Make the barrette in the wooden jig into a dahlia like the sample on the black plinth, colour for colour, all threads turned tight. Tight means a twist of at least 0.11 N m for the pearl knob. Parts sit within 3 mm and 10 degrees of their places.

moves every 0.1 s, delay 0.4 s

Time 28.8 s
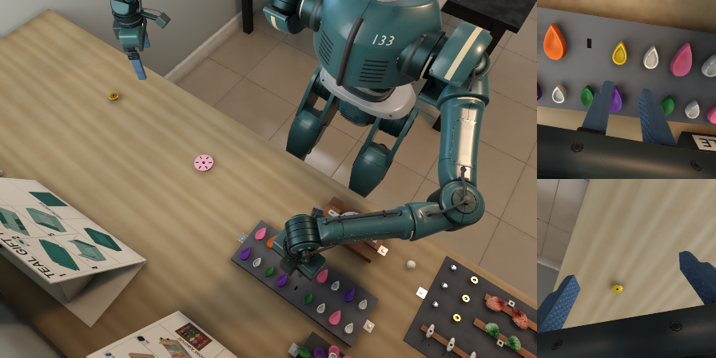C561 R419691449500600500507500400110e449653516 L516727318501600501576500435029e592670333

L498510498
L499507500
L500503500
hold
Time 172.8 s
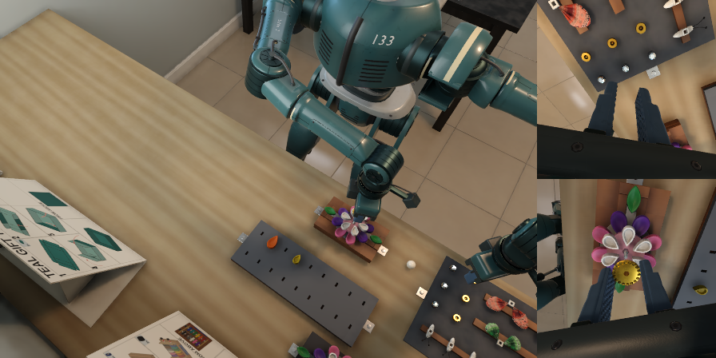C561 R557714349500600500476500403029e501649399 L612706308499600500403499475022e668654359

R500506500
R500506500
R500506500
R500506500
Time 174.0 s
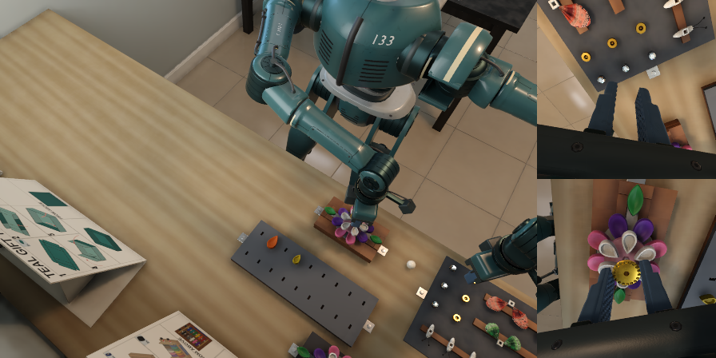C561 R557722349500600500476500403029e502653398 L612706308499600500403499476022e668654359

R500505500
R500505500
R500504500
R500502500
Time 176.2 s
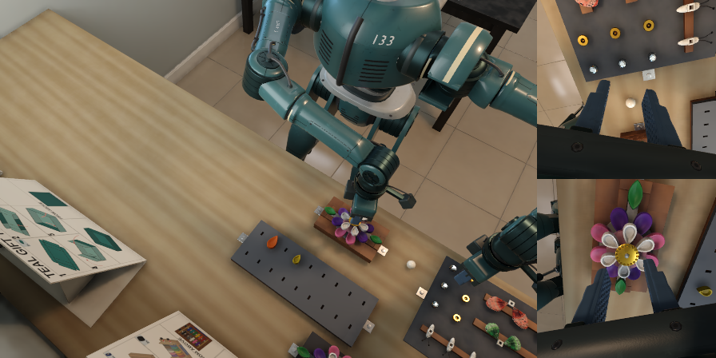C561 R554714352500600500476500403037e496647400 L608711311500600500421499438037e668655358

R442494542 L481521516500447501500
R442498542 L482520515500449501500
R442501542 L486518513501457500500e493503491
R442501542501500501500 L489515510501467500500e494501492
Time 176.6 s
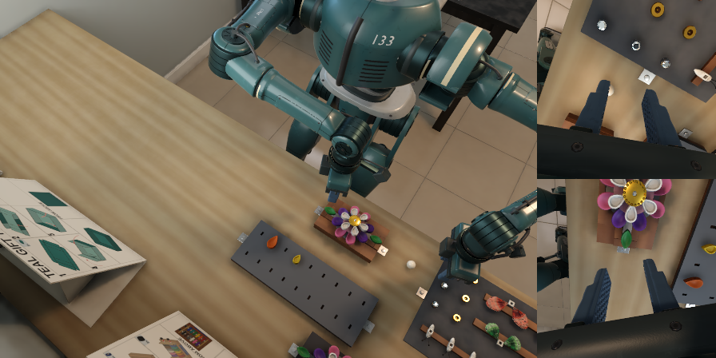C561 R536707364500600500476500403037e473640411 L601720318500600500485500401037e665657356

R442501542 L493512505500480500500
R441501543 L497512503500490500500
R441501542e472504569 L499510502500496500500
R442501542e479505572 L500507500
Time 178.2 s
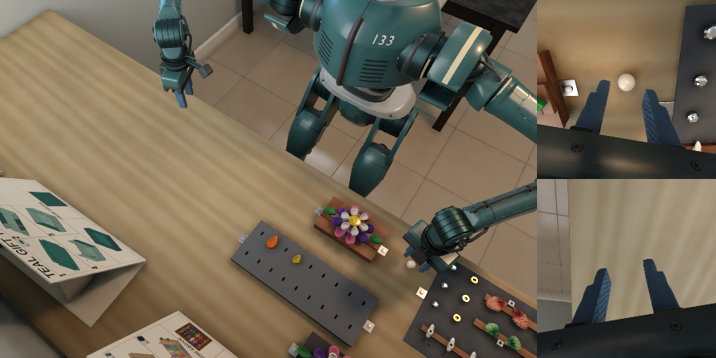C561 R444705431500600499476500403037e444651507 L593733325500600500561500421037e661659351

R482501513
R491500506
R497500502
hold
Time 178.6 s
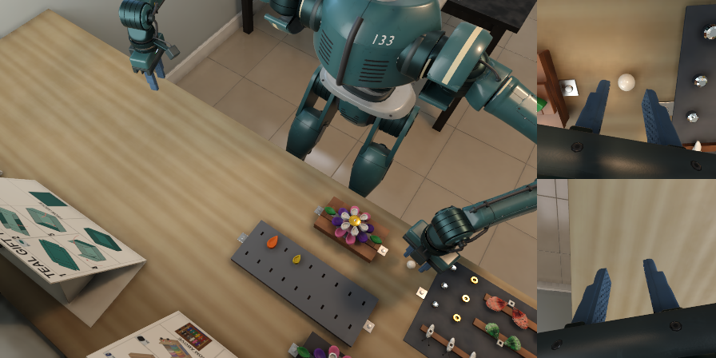C561 R424705446500600500476500403037e449654516 L593733325500600500561500421037e661659351

hold
hold
L500501500
L500503500
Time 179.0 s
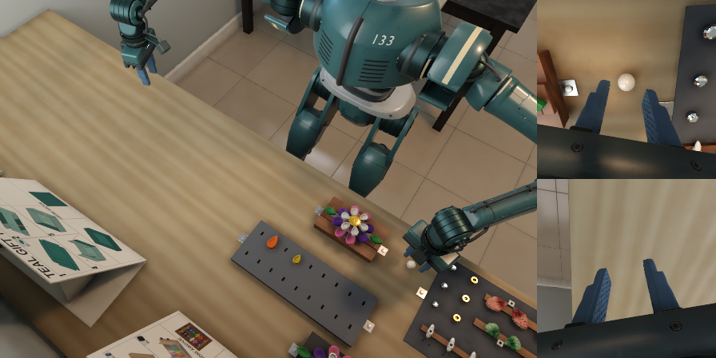C561 R419706449500600500476500403037e450655518 L593733325500600500561500421037e661659351

L500508500
L500511501
L500513501
L501513500
L501511500
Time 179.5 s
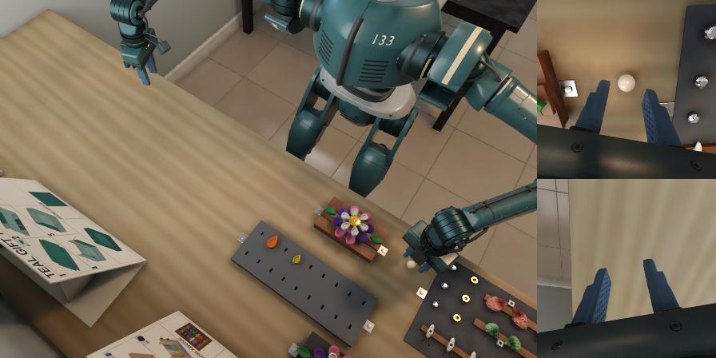C561 R419706449500600500476500403037e450655518 L593734325500600500561500421037e661660351

L500507500
hold
hold
L500500500500500500478
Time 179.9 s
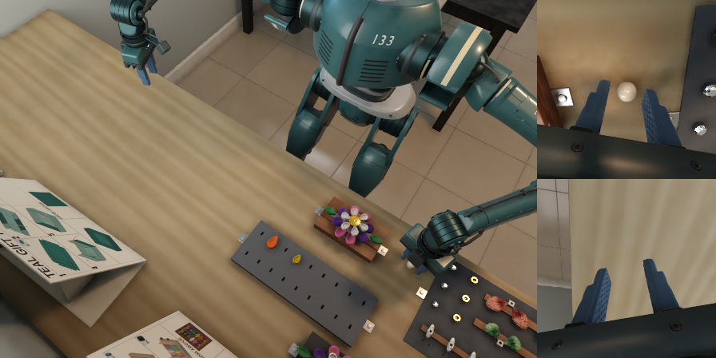C561 R419706449500600500476500403037e450655518 L593740325500600500561500421037e660661351

hold
hold
hold
hold
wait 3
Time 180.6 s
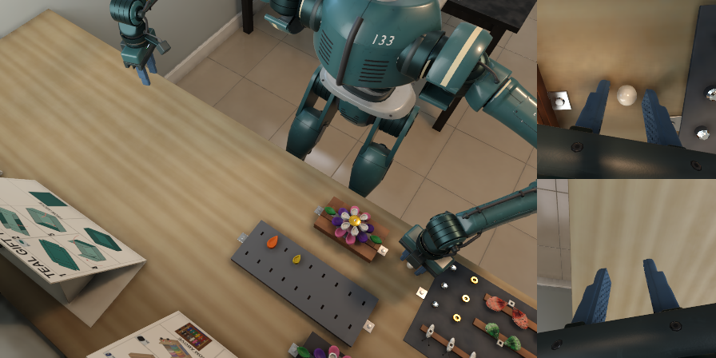C561 R419706449500600500476500403037e450655518 L593740325500600500561500421035e660661350

hold
L500500500500500500494
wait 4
L500497500
L500494500
L500485500
L500477500
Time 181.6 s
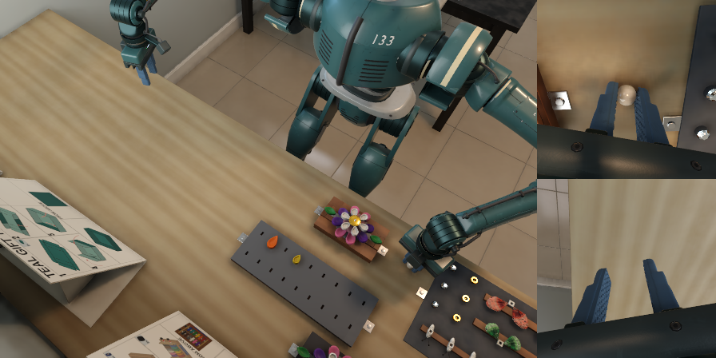C561 R419706449500600500476500403037e450655518 L593740325500600500561500421020e660661350

L497471502500497500500
L493469504500492500500
L485467510500484500500
L478467515501475500500
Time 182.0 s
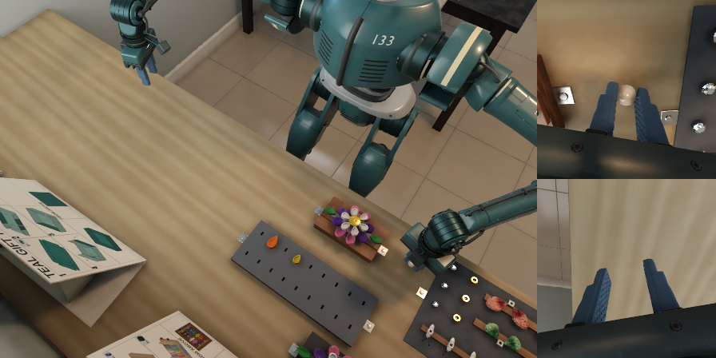C561 R419706449500600500476500403037e450655518 L593736325500600500561500421020e661660351

L470470519501468500500
L466475522500463500500
L464485524500461500500
L465492524500460500500e469503479
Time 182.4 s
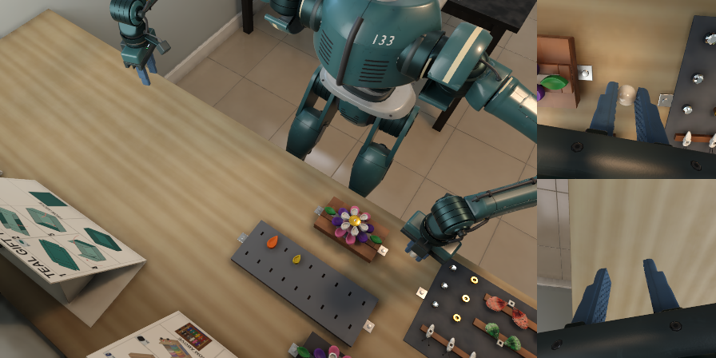C561 R419706449500600500476500403037e450655518 L588723328500600499573500432020e661659351

L465498523501460501500e466504481
L465499522500461501500e465505482
L468501521500465501500e466507485
L473501518500470500500e470504487
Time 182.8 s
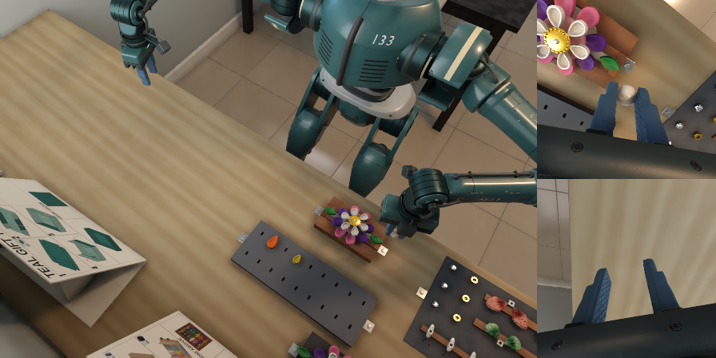C561 R419706449500600500476500403037e450655518 L573714339501600499599499485020e648660341

L482502512501479500500e480502492
L489503507501487501500e488504497
L495504503e497502499
L499505501e499501500
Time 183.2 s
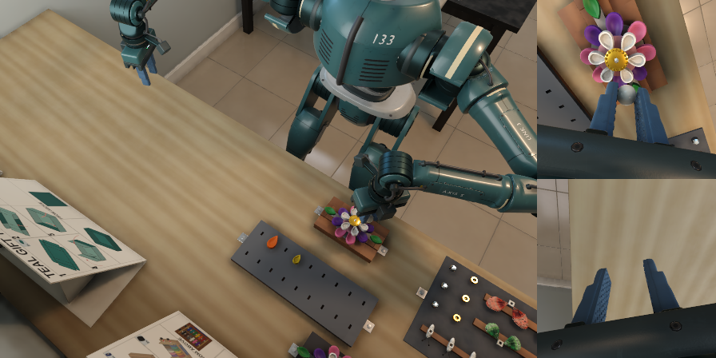C561 R419706449500600500476500403037e450654518 L561713346500600499596500529020e637662336

Le500503501
hold
hold
L500501500
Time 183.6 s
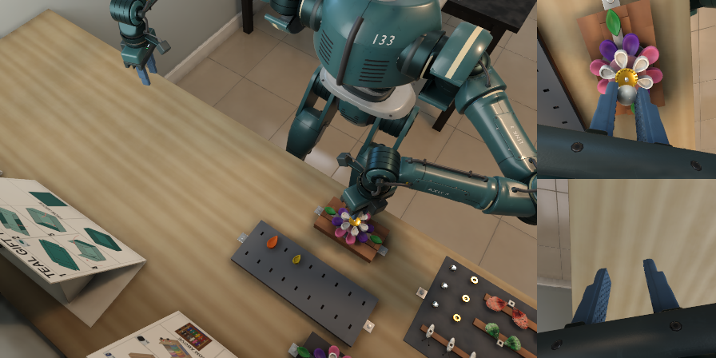C561 R419706449500600500476500403037e450655518 L557715349500600500590500544020e631663334

hold
hold
L500501500
L500503500
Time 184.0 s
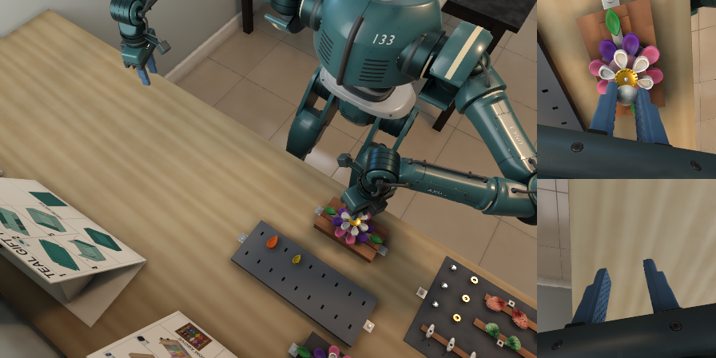C561 R419706449500600500476500403037e450654518 L557715349500600500590500544020e631664334

L500505500
L500505500
L500506500
L500506500
L500506500
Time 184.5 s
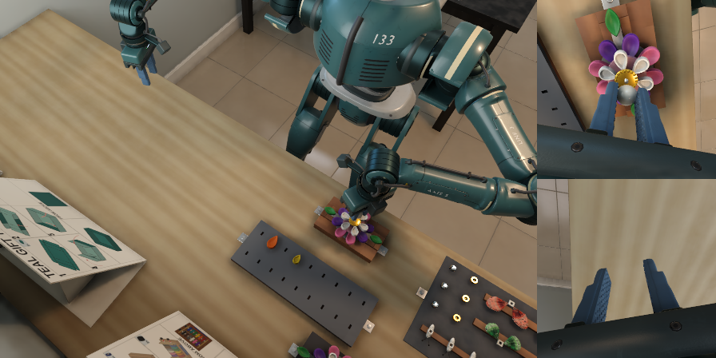C561 R419706449500600500476500403037e450654518 L557717349500600500590500544020e631664334

L500506500
L500506500
L500506500
L500505500
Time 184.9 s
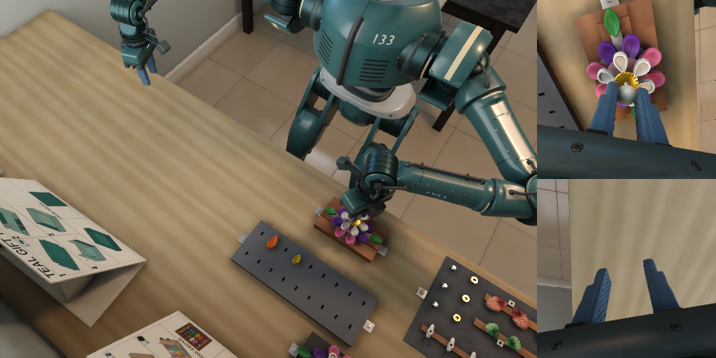C561 R419706449500600500476500403037e450654518 L557719349500600500590500544020e631665334

L500504500
L500503500
L500503500
hold
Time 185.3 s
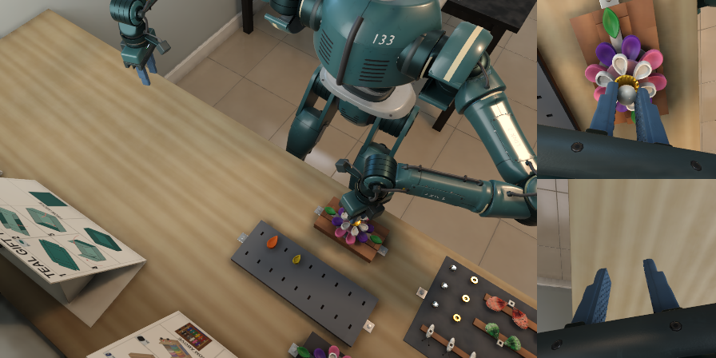C561 R419706449500600500476500403037e450654518 L557721349500600500590500544020e631666334

L500502500
hold
L500500500
hold
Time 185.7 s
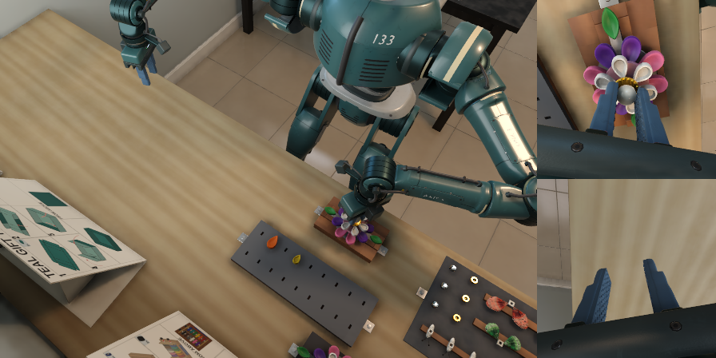C561 R419706449500600500476500403037e450654518 L557722349500600500590500544020e631667335

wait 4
L501500500499513500500
L501500500499528500500
L501501500500543499500
L500501499500553499500
L501501500500558500500
L501501500499560500500e501496500
L501501499499560500500
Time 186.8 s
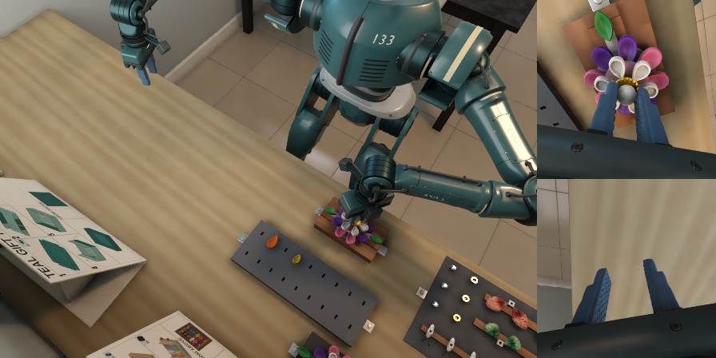C561 R419706449500600500476500403037e450654518 L557722349500600499598501520020e631667335

L501501499500560499500
L501501499500560499500e498496499
L501501499499560499500
L501501499499560500500
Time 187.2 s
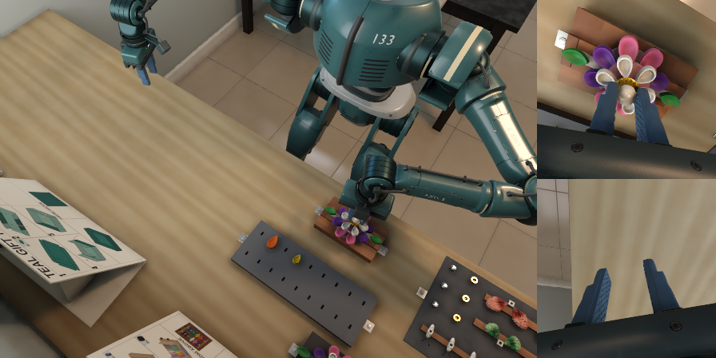C561 R419706449500600500476500403037e450654518 L557723349500600499587500450020e632666335

L501501499499560500500
L500501499499560499500e499494498
L500501499499560499500
L500501499499560499500
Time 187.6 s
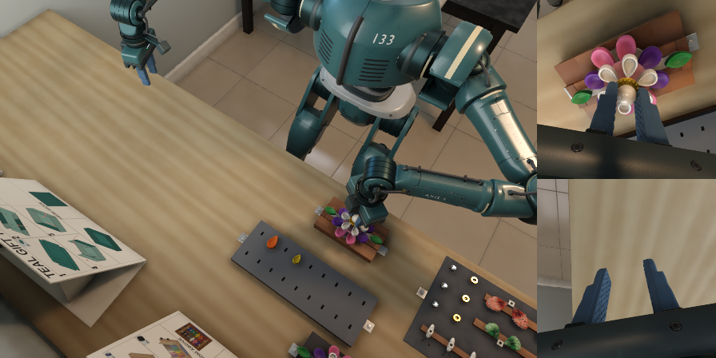C561 R419706449500600500476500403037e450654518 L557723349500600500519500402020e632664334

L500501499500560500500
L500501499500560500500
L500501499499560500500e500497500
L500501499499560500500
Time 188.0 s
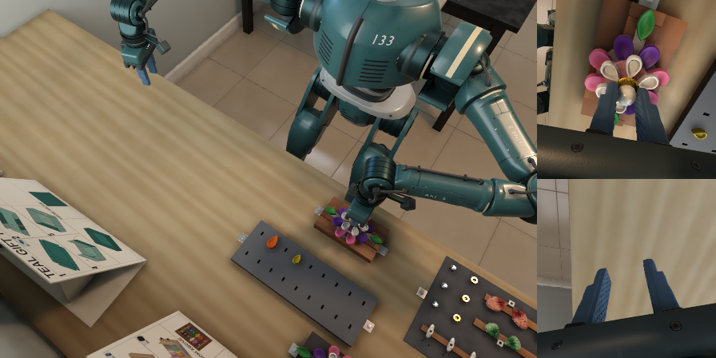C561 R419706449500600500476500403037e450655518 L557723349500600500430500429020e631662334

L499501499499560500500
L499501499500560500500e499495499
L499501499500560500500
L500502500499560500500
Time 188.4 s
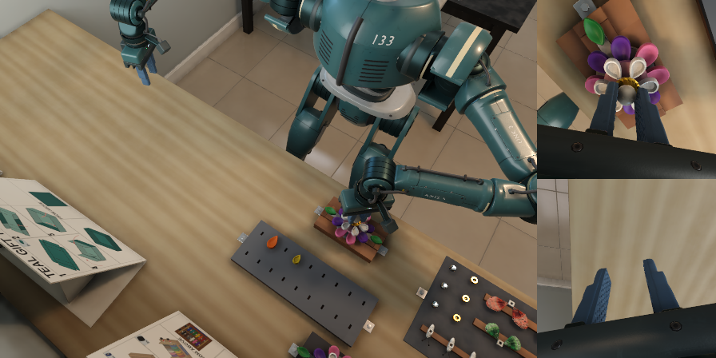C561 R419705449500600500476500403037e450655518 L557723349500600500400500496020e631662334

L500502500499558500500
L500501500500549500500
L500501500500538500510
L500501500500521500508
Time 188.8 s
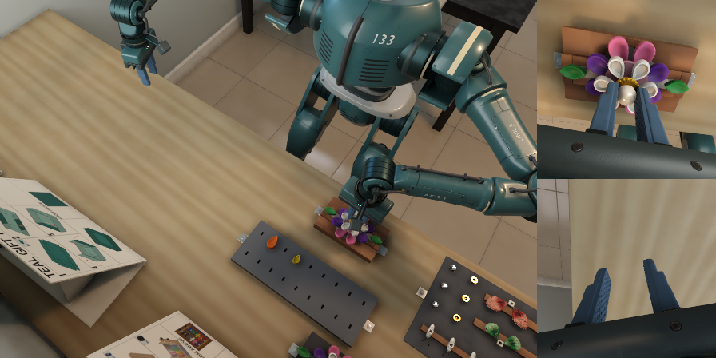C561 R419706449500600500476500403037e450654518 L557723349500600500439500580020e631660333

L500501500500508500500
hold
hold
hold
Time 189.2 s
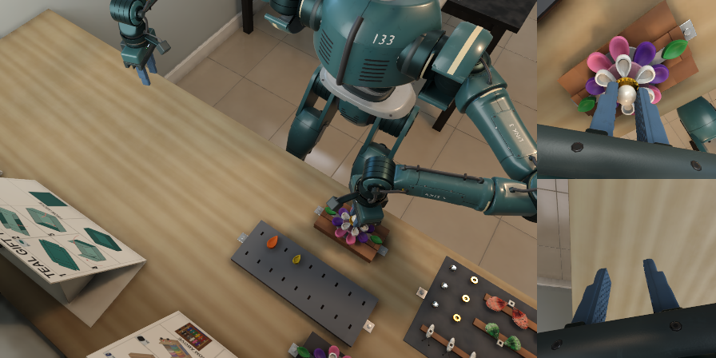C561 R419706449500600500476500403037e450654518 L557723349500600500495500600021e631660333

L500500500500486500500
L500500500500471500500e498499500
L500500500500456500500
L499500500500445500500
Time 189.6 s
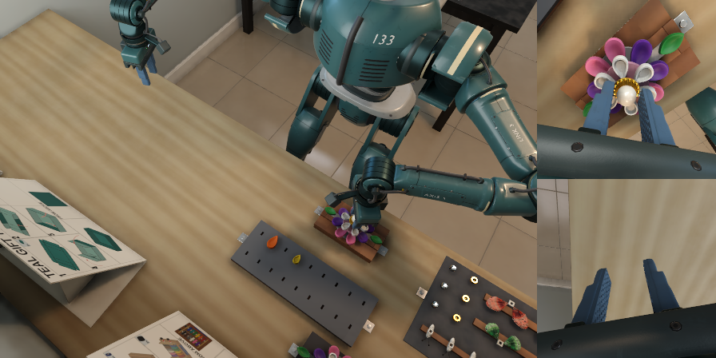C561 R419706449500600500476500403037e450654518 L557723349500600500502500600028e631660333

L500500500501439500500
L500499500500438500500e500502500
L501500500500438500500
L500500500500439500500
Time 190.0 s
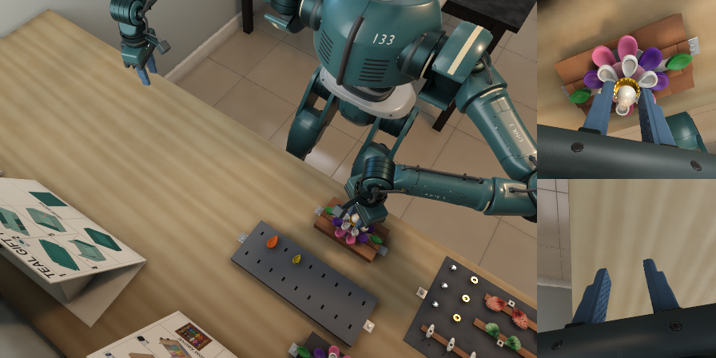C561 R419706449500600500476500403037e450654518 L557723349500600499457501590028e631660333

L500500500500438500500e500501500
L500500499500438500500
L500500500500438500500
L500500500500439500500
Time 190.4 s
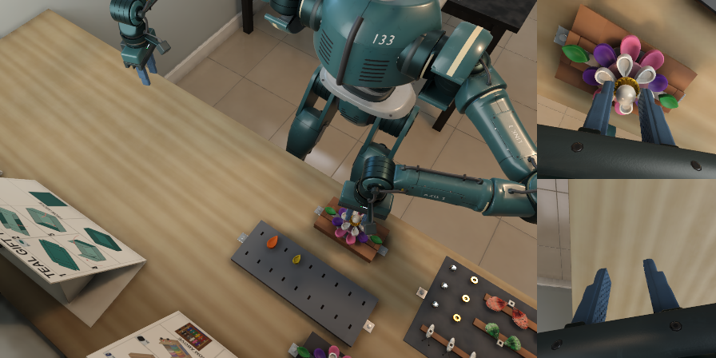C561 R419706449500600500476500403037e450654518 L557723349500600499403500524028e631661334

L500500500500439501500e502500500
L500499500500438501500
L500499500501438500500
L500500500501438500500
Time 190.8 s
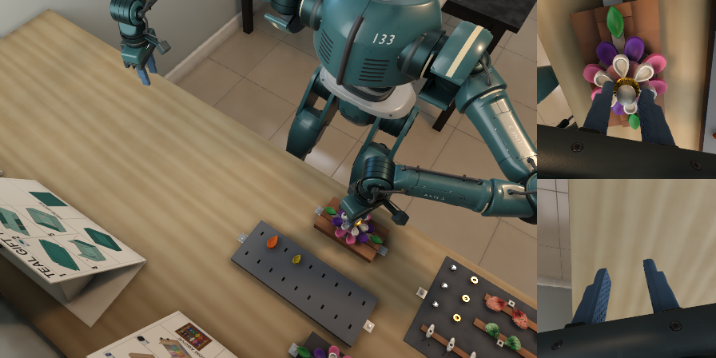C561 R419706449500600500476500403037e450654518 L557723349500600499420500440028e631663334

L501500500500438500500
L500500500500438500500
L500500500501439500500e500500500
L500500500500439500500
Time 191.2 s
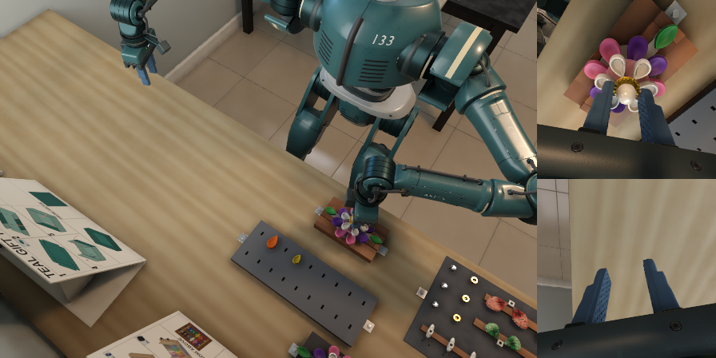C561 R419705449500600500476500403037e450655518 L557723349500600500506500400028e631664334

L500500500500438500500
L500500501500438501500
L500500500500438501500
L500500500500438500500
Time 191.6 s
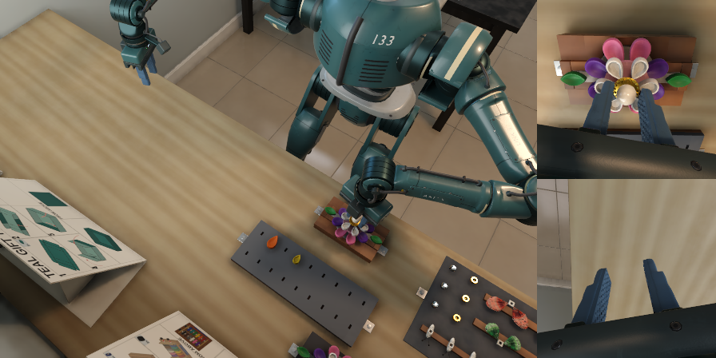C561 R419706449500600500476500403037e450655518 L557723349500600499581499441028e631665334

L500500500501438500500e500500500
L500500500500440500500
L500500499500450500500
L500500500500462501482
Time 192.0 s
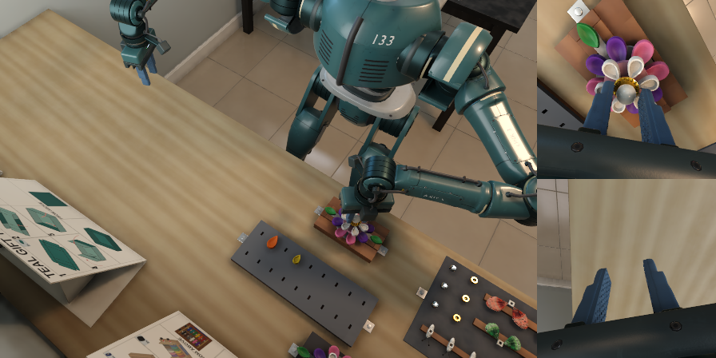C561 R419706449500600500476500403037e450655518 L557723349500600499599500515028e631667334

L500500500500478501500
hold
hold
hold
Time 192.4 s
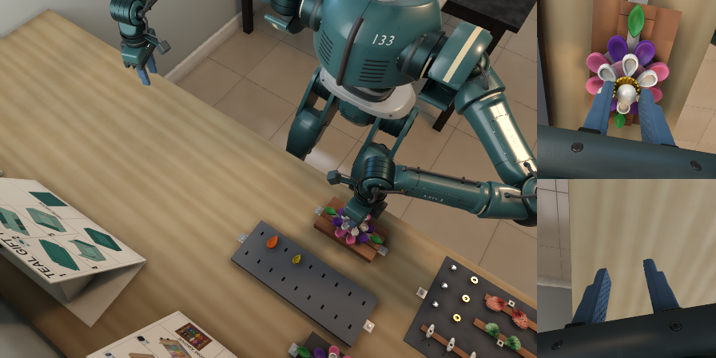C561 R419706449500600500476500403037e450655518 L557723349500600500560500580028e631667334

hold
L500500500500514500500
L500501500500529499500
L500501500500544499500
L500501500500555500500
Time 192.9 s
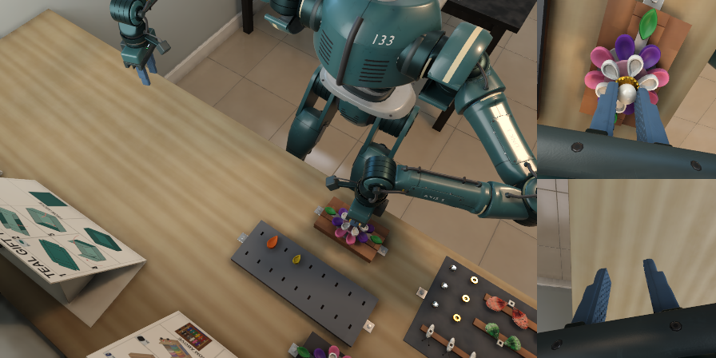C561 R419706449500600500476500403037e450655518 L557723349500600499549501587020e632668335

L500501500500560500500e500496500
L500501500500562499500
L500501500500562499500
L500501500500562499500e499494498
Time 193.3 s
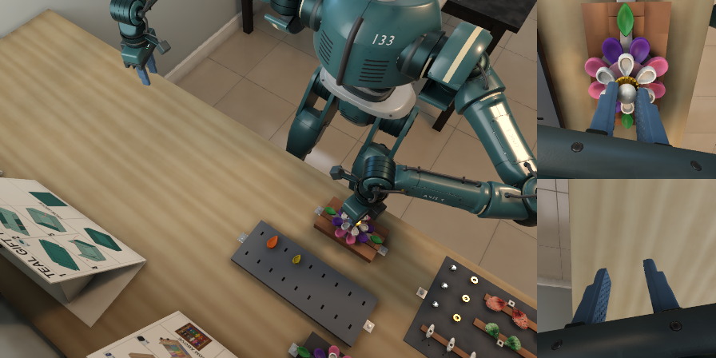C561 R419706449500600500476500403037e450655518 L557723349500600499583500556020e631668335

L500501500500562499500
L500501500499562499500
L501501500499561500500
L501501500499562500500
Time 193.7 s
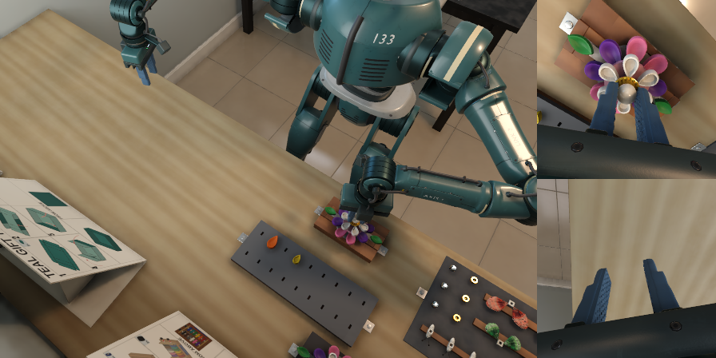C561 R419706449500600500476500403037e450654518 L557723349500600500592500461020e631666334

L500501500499562499500
L500501500499562499500e497496499
L500501500499561499500
L500501499499562500500
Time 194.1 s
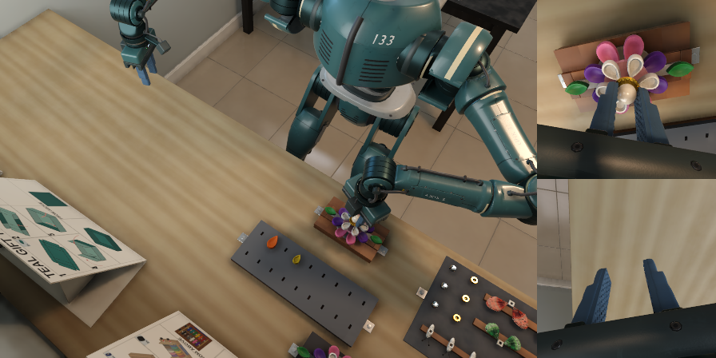C561 R419706449500600500476500403037e450654518 L557723349499600500528500404020e632665334

L500501499500562500500e501495499
L500501499499562500500
L500501499499562500500
L500501499499562500500
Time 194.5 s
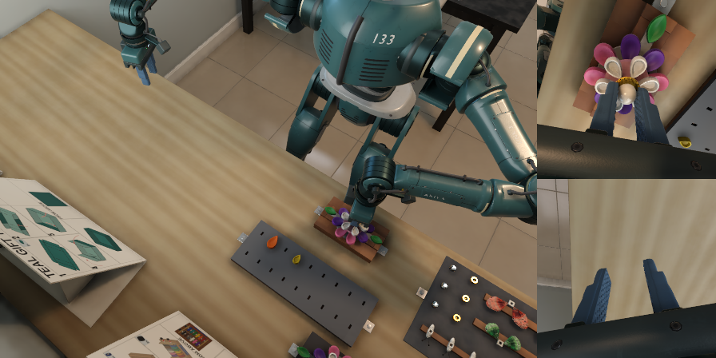C561 R419706449500600500476500403037e450654518 L557723349500600500453500412020e631663334

L500501499500561500500
L500501499500561500500e501494499
L500501500500562501500
L500501500499562501500
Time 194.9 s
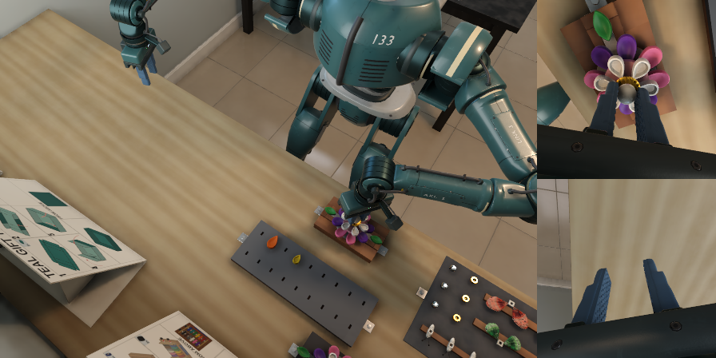C561 R419706449500600500476500403037e450655518 L557723349500600500402500481020e631662334

L500501500499562500500
L500501500500560500500
L500501500500551500500
L500501500500538500510e498496500
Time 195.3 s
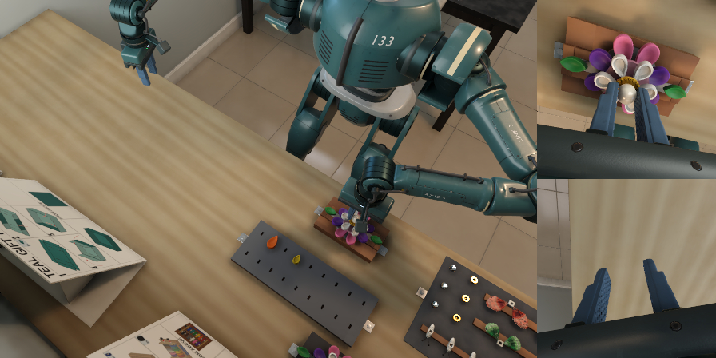C561 R419706449500600500476500403037e450655518 L557723349500600499430501571020e631660333

L500501500500521500508
L499501499500508500500
hold
hold
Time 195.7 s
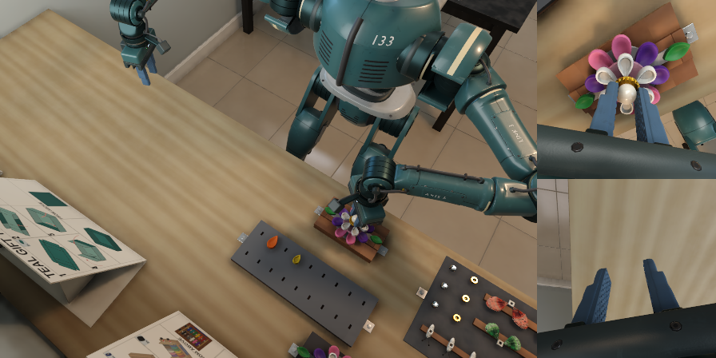C561 R419705449500600500476500403037e450655518 L557723349500600500495500600024e631660333

hold
L500499500500486500500
L500499500500471500500
L500500500500456500500
L500500500500445500500
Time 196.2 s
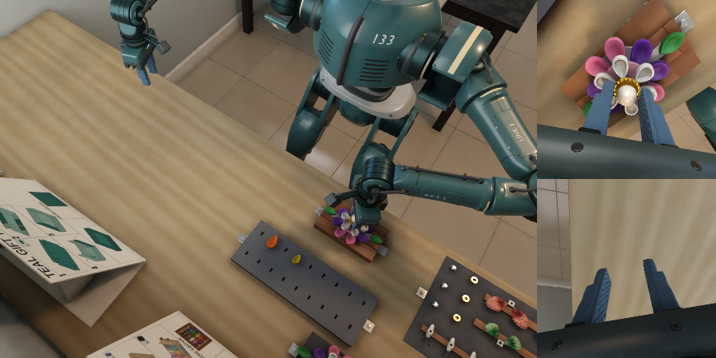C561 R419706449500600500476500403037e450654518 L557723349500600500502500600028e631659333

L500500500500440500500
L500500500500438500500e500501500
L500500500500438500500
L500500500500438500500
